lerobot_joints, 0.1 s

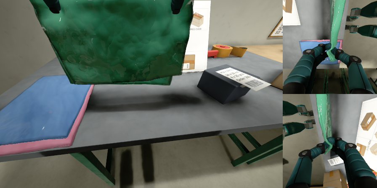R joints 93 49 -56 111 98 -104 85, 397 -90 245, 0 0 -100, 100 -5 0, 0, tips 0 -9 144, 12 3 146, -12 3 146. L joints 92 48 -55 109 97 -105 79, 407 89 247, 0 1 -100, -100 4 0, 0, tips 0 10 144, 12 -2 145, -12 -2 146. Torso joints 474. Base. Head -7 40. Camera 192 -11 236, 76 -9 -65, -12 -99 0
{"right_j1.pos": 92.8, "right_j2.pos": 49.2, "right_j3.pos": -56.3, "right_j4.pos": 111.2, "right_j5.pos": 97.7, "right_j6.pos": -103.5, "right_j7.pos": 85.5, "right_grip.pos": 0, "right_thumb_x.pos": 0.0, "right_thumb_y.pos": -8.9, "right_thumb_z.pos": 143.6, "right_index_x.pos": 11.5, "right_index_y.pos": 2.8, "right_index_z.pos": 146.3, "right_middle_x.pos": -11.5, "right_middle_y.pos": 3.0, "right_middle_z.pos": 145.9, "left_j1.pos": 92.3, "left_j2.pos": 48.1, "left_j3.pos": -55.3, "left_j4.pos": 108.7, "left_j5.pos": 96.8, "left_j6.pos": -105.0, "left_j7.pos": 78.5, "left_grip.pos": 0, "left_thumb_x.pos": 0.0, "left_thumb_y.pos": 10.1, "left_thumb_z.pos": 144.1, "left_index_x.pos": 11.5, "left_index_y.pos": -1.6, "left_index_z.pos": 145.1, "left_middle_x.pos": -11.5, "left_middle_y.pos": -1.7, "left_middle_z.pos": 145.6, "t1.pos": 474.4, "forward.pos": 0.0, "left.pos": 0.0, "turn_left.pos": 0.0, "pan.pos": -7.1, "tilt.pos": 40.4}

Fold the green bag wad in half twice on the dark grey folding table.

{"right_j1.pos": 93.0, "right_j2.pos": 49.0, "right_j3.pos": -56.4, "right_j4.pos": 111.1, "right_j5.pos": 97.6, "right_j6.pos": -103.7, "right_j7.pos": 85.5, "right_grip.pos": 0, "right_thumb_x.pos": 0.0, "right_thumb_y.pos": 13.1, "right_thumb_z.pos": 131.4, "right_index_x.pos": 11.5, "right_index_y.pos": -17.5, "right_index_z.pos": 134.9, "right_middle_x.pos": -11.5, "right_middle_y.pos": -15.9, "right_middle_z.pos": 135.2, "left_j1.pos": 92.1, "left_j2.pos": 48.5, "left_j3.pos": -55.1, "left_j4.pos": 108.9, "left_j5.pos": 96.8, "left_j6.pos": -105.0, "left_j7.pos": 78.4, "left_grip.pos": 0, "left_thumb_x.pos": 0.0, "left_thumb_y.pos": -13.6, "left_thumb_z.pos": 130.6, "left_index_x.pos": 11.5, "left_index_y.pos": 14.8, "left_index_z.pos": 135.9, "left_middle_x.pos": -11.5, "left_middle_y.pos": 16.6, "left_middle_z.pos": 135.7, "t1.pos": 474.4, "forward.pos": -1.5, "left.pos": -12.1, "turn_left.pos": 0.0, "pan.pos": -7.0, "tilt.pos": 40.3}
